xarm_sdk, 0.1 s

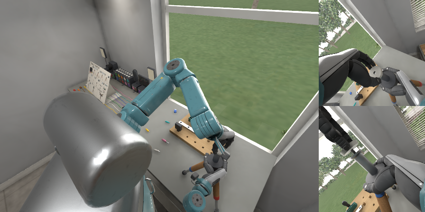R 421 228 233, 8 99 -9, 100 -9 -3, 34, tips 16 21 123, 24 74 124, 6 68 124. L 421 198 342, 0 2 -100, -83 -56 -1, 38, tips 15 -19 125, 24 -72 125, 6 -73 125. Base. Camera 215 -142 863, -4 76 -65, 100 0 -6
right.set_servo_cartesian([421.1, 228.2, 232.8, -161.8, -84.7, 66.9])
right.set_gripper_position(305)
right.move_thumb(15.6, 21.3, 123.1)
right.move_index(24.0, 74.1, 124.1)
right.move_middle(6.4, 67.6, 124.0)
left.set_servo_cartesian([421.1, 197.6, 342.5, -179.6, 0.8, -56.0])
left.set_gripper_position(335)
left.move_thumb(15.4, -19.5, 124.7)
left.move_index(23.6, -71.8, 125.4)
left.move_middle(6.5, -72.8, 125.2)
base.move(0.0, 0.0, 0.0)

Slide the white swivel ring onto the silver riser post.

right.set_servo_cartesian([421.3, 228.3, 232.3, -167.8, -84.8, 73.0])
right.set_gripper_position(176)
right.move_thumb(15.5, 37.3, 120.2)
right.move_index(23.3, 64.0, 123.0)
right.move_middle(6.3, 61.5, 121.9)
left.set_servo_cartesian([421.5, 197.7, 342.5, -179.7, 0.8, -56.0])
left.set_gripper_position(203)
left.move_thumb(16.3, -32.3, 122.6)
left.move_index(22.9, -65.4, 124.3)
left.move_middle(6.3, -66.5, 124.2)
base.move(-0.2, 0.2, 0.0)
